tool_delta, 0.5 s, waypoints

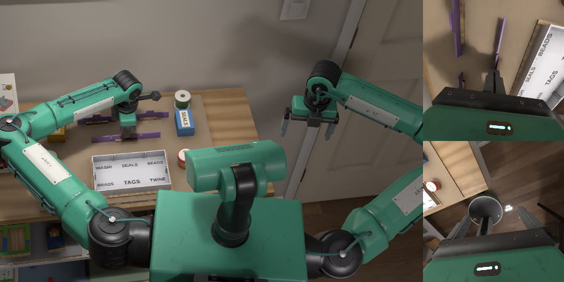R 380 1266 1065, 0 100 0, 100 0 -3, 110. L -113 1521 1235, -1 100 -1, 18 -1 -98, 2. Base. Camera 1570, 8 78 62, 100 -10 0

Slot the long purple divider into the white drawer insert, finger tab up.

R500500500499500500500 L500507470501500500498 B500500500
